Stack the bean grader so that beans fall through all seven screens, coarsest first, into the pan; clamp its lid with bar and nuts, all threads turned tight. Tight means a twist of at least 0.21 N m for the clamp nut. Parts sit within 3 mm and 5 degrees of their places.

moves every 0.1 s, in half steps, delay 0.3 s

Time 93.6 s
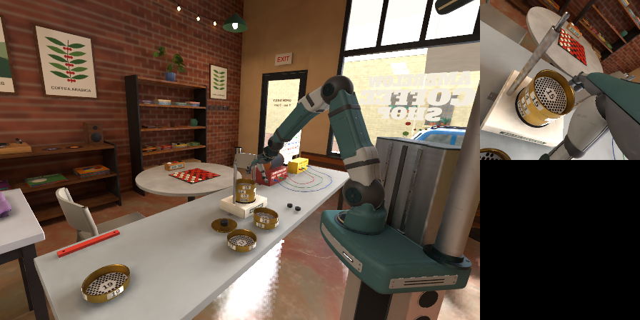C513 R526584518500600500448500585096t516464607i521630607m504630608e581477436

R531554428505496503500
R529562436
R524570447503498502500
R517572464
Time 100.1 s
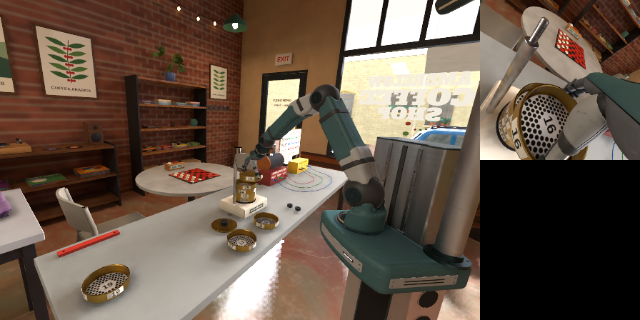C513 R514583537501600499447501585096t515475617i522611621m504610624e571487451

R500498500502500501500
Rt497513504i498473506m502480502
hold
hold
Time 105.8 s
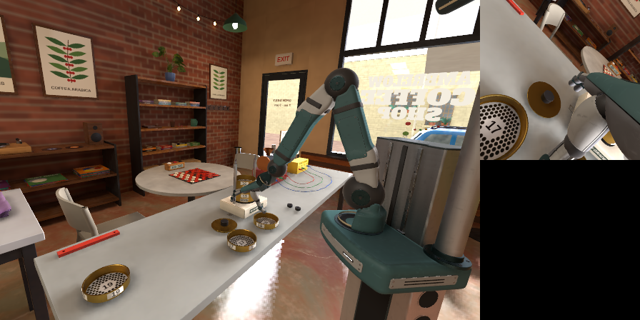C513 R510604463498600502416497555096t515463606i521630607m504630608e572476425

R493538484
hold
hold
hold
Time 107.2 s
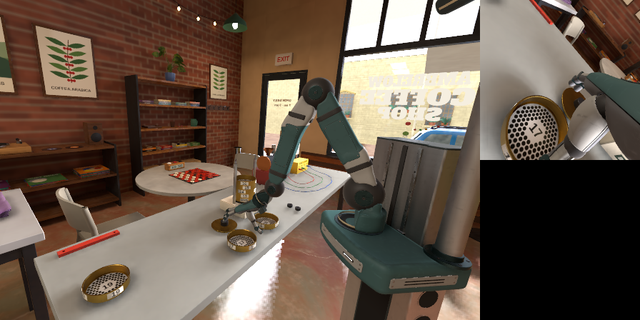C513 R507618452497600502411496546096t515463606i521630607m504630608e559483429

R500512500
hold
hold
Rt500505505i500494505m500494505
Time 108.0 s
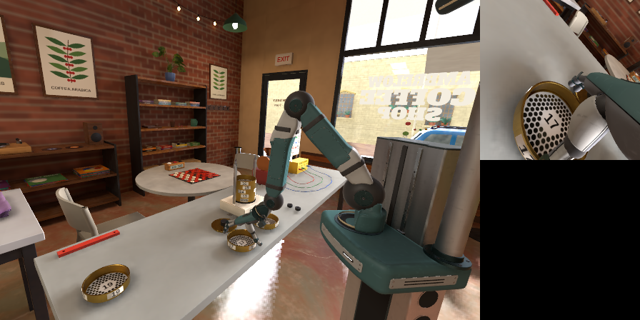C513 R507630452497600502411497546096t515465608i521627609m504628611e549492434

Ri500495504m500495504
Rt500498497i500495504m500495504
Ri500495504m500495504
Ri500494504m500494504
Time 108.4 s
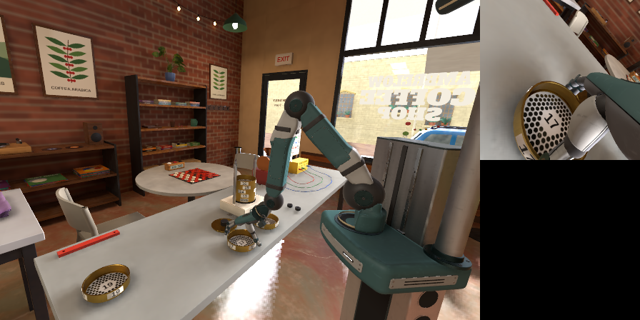C513 R507630452497600502411497546096t515467609i521620615m504621617e549492434

Rt500499500i500498501m500494504
Rm500494504
Rm500494503
Rm500493503
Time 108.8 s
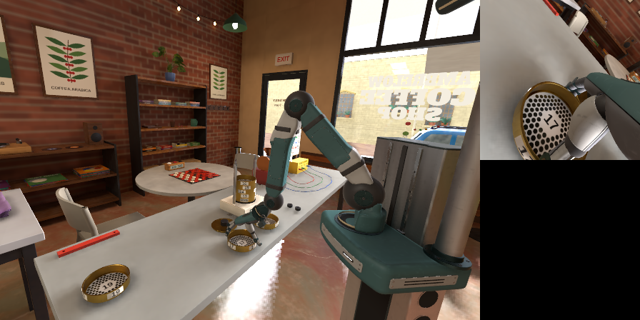C513 R507630452497600502411496546096t515466608i521616619m504615621e549492434

Rt500509505i500492503m500495500
Rt500518510i500485505m500492500
Rt501525513i499479506m500489500
Rt500521510i499484504m500489501
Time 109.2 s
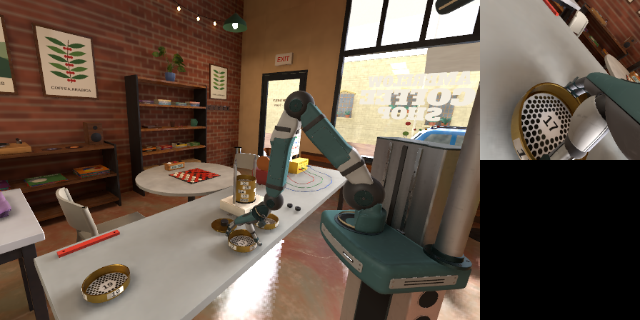C513 R507630452497600502411496546096t515465608i521616618m504610624e549492434

Rt499520509i499480506m500485503
Rt497517507i499478506m501482503
Ri499476507m501481503
hold
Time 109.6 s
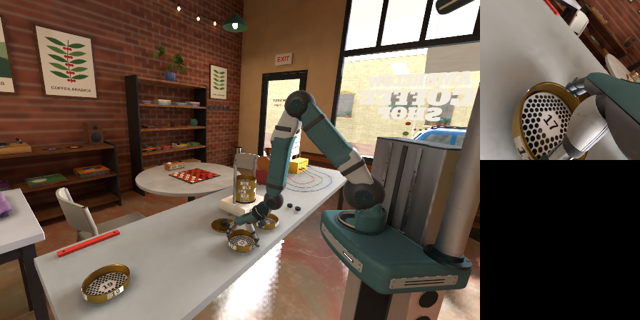C513 R507630452498600501411497546096t517476617i521613620m503611623e549491434

R502486501
R502456501500500500500t497515505
R499422502
R499400502498500499500
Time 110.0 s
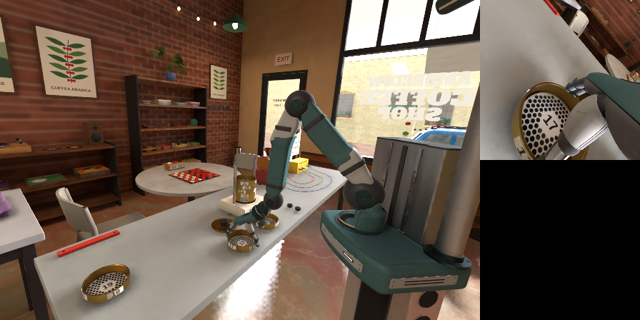C513 R507630452498600501411497546096t516475617i521612620m504610624e549491434

R504394509498502496500t496514505i499476506
R508392521498506496500
R520404542499512497500t495513504i499475506m502481502
R529422566498520499500
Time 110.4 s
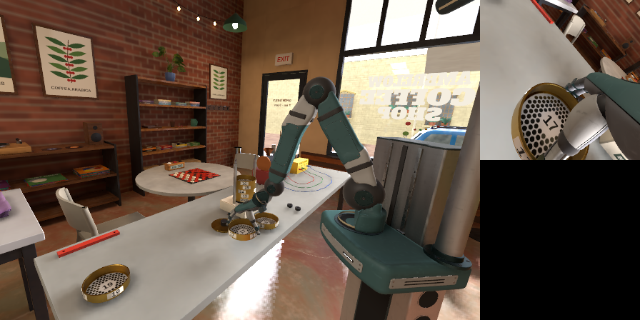C513 R507613452498600501412498547096t516475617i522612620m504610624e561481427

R538442585498526499500t495512504
R544458595500528500500
R545466601500528500500t496510503m501480502
R545470605501528498500
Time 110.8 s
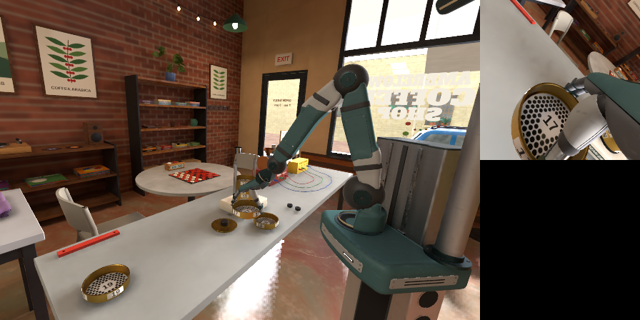C513 R511595461500600500417500556096t516475617i522612621m504610624e580473419

R541470608501526498500
R540470609503524499500i498474506
R534470611503522499500
R529470612500522500500
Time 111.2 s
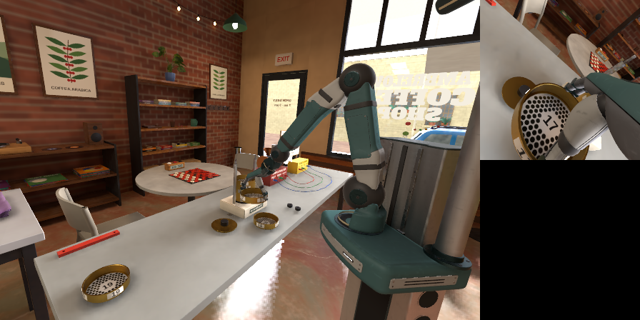C513 R520588484500600499431500573096t515475617i522612621m505610624e586472421

R523470614500520500500
R520472612503516499500
R505474610503512499500t497510504i497473506m501479503
R484480609502510501500
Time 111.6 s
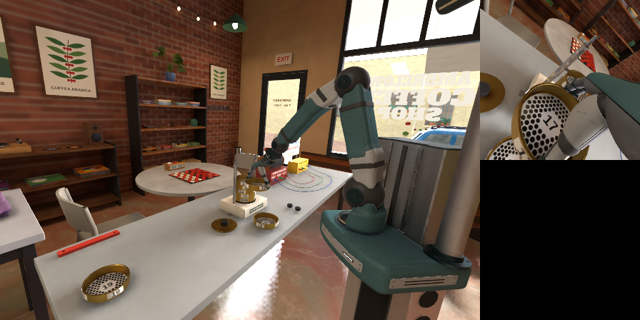C513 R525582502500600499442501581096t515475617i522612621m505610624e585473425

R462488603502504501500
R442496591
R434500573502496501500
R439502557502494501500
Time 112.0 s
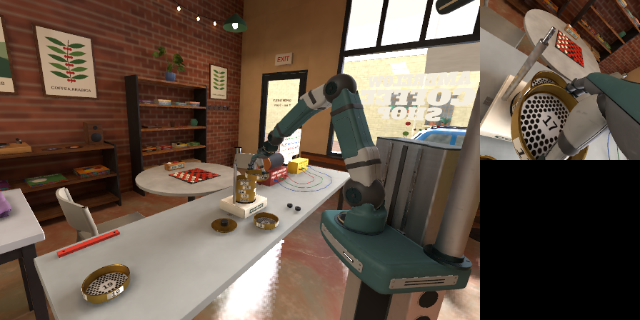C513 R524577524500600499449500586096t516474616i522611621m504609625e581477436

R457502537
R478500517
hold
hold
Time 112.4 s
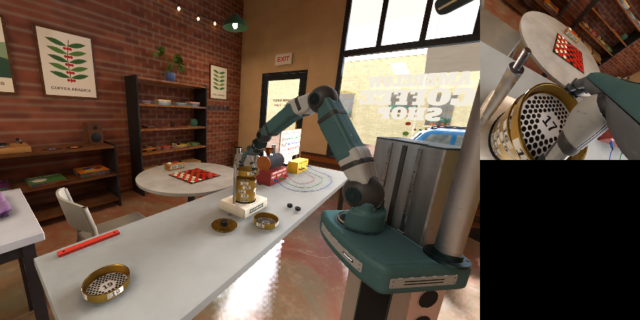C513 R511577538500600500446500584096t516474616i521611621m504609625e573485448

hold
hold
hold
hold
hold
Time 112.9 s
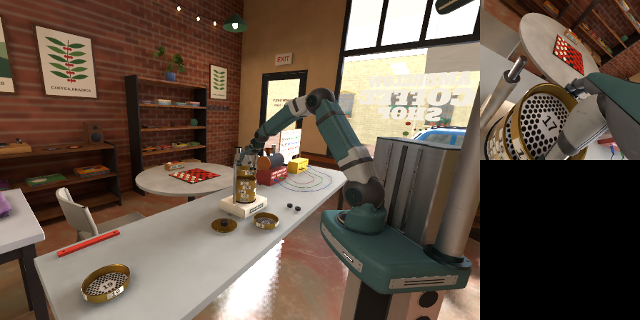C513 R510578539500600500446500584096t516474616i521611621m504609625e571487450

hold
R501510498497500498500
R501520498493500496500
R500524500491500495500t498512504i498473505
R500520500493500496500
R500514500
R500512500
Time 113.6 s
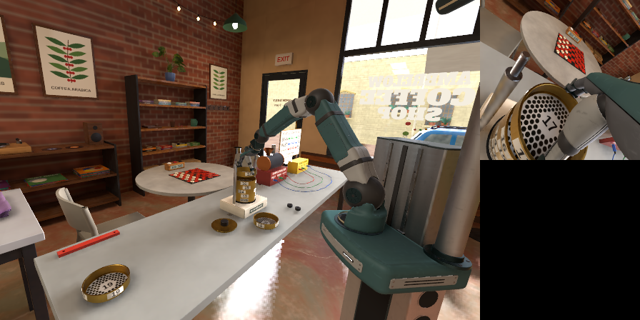C513 R510580539502600497446503584096t516474616i521611621m504609625e570488452

R499508502
R498506503
R499504502502500501500
R500506500503500502500
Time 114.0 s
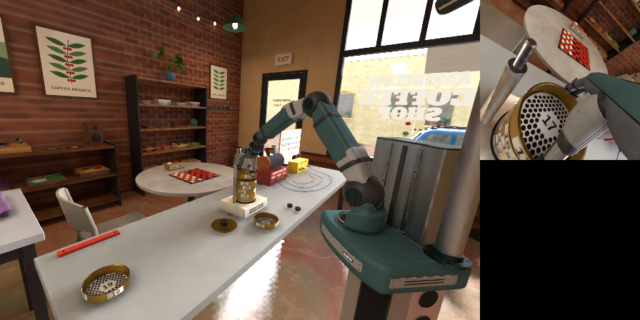C513 R510584539503600495446506584096t517474616i521610621m504609625e569489453

R501506498505500503500t495512504i499473506m501481502
R501506498507500504500
R502506497507500504500
R502506497
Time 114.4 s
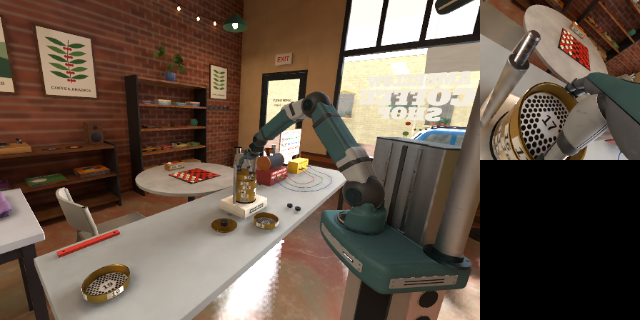C513 R510585540502600497446504584096t517474616i521610621m504609625e569490453

R501504498502500501500
hold
hold
Rt501511505i499479505m501485502
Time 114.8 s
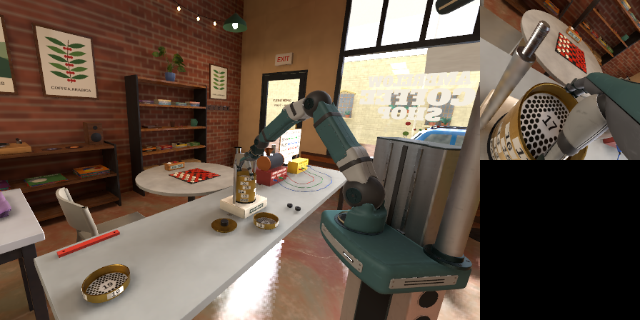C513 R510586539499600501446499584096t517474617i522611621m504609625e570489452

Rt497503502i500493503m500495501
Rt500499499i500501499m500501499
Rt499498498i500504498m500504498
Rt500497497i500505497m500505497
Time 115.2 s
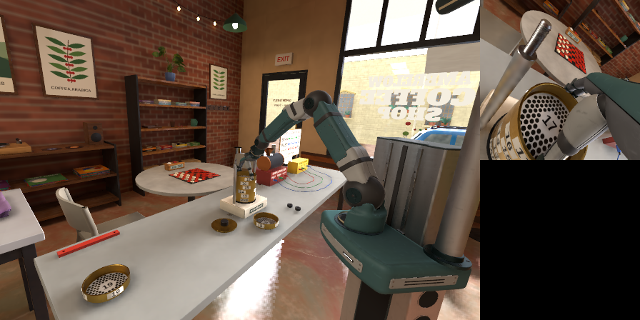C513 R510586539499600501446498584096t518473616i522611621m504609625e570489452

Rt500491491i499516487m500518486
Rt497490487i499515487m500519483
Rt497494492m500514487
Rt498499497i500504496
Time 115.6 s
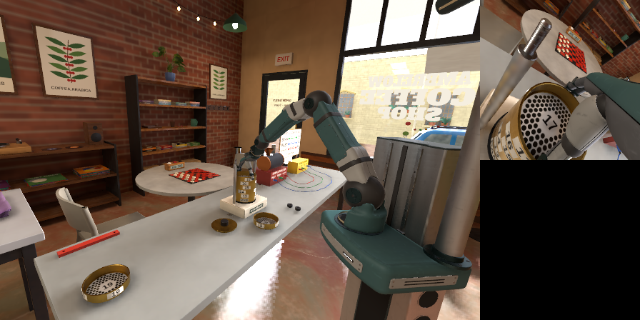C513 R510586539499600501446499584096t518470614i522616618m504614622e570489452

Rt499501501i500501500
R501496498
R505472496
R513450489
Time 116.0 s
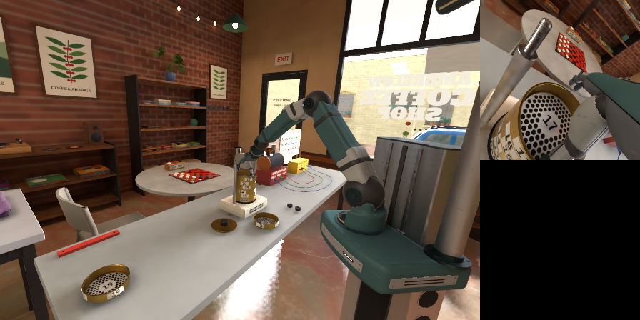C513 R510586539499600501446499584096t515463605i521630606m504631608e570489453

R539448470498502499500
R564464447498506499500
R578480435500506500500
R582492432500508500500
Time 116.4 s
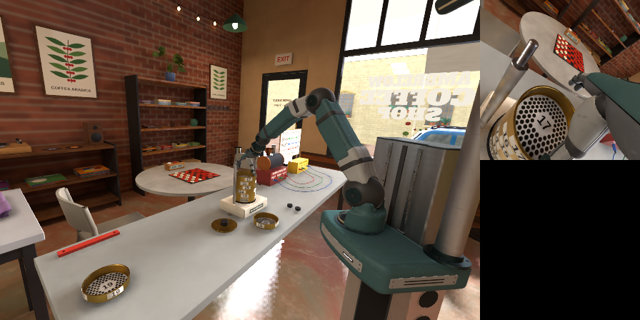C513 R513578536500600501447499585096t515464606i521630607m504631608e574484448

R585498434500508500500
R583502435500508500500
R571522431500506500500
R553544429
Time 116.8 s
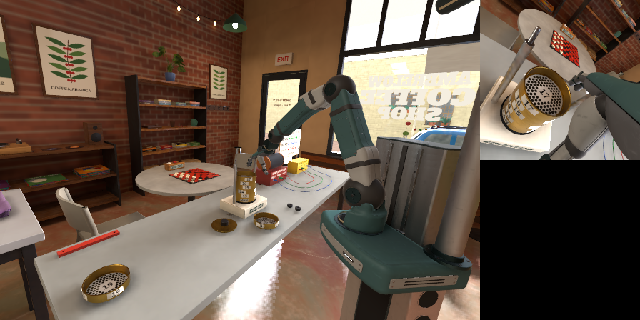C513 R530576523499600501451498587096t515464606i521630607m504631608e584476434

R528570437500498500500
R506584446500494500500
R492592451500492500500
R486594452500490500500
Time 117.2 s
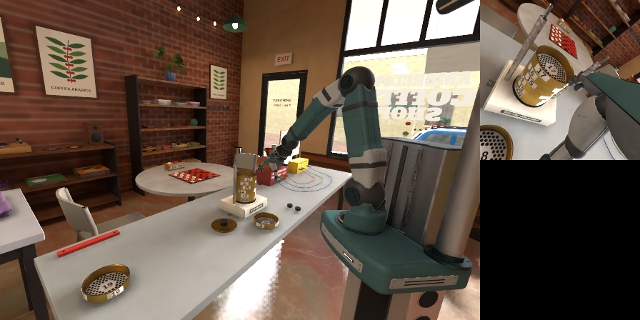C513 R540581510499600502454497589096t515464606i521630607m504631608e589473426

R486596457500490500500
R486594461502492501500
R489582475
R494564487500498500500
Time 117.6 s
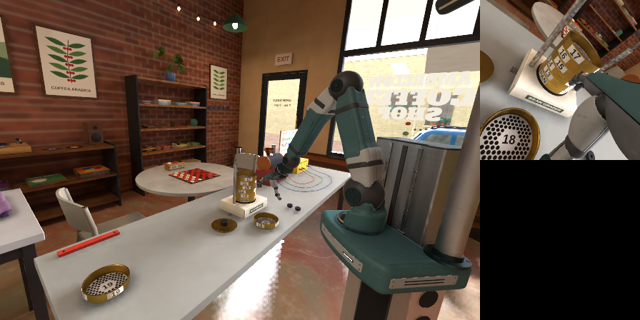C513 R539600500499600503449497586096t515464606i521630607m504631608e584475432

R498536496
R499514497
hold
hold
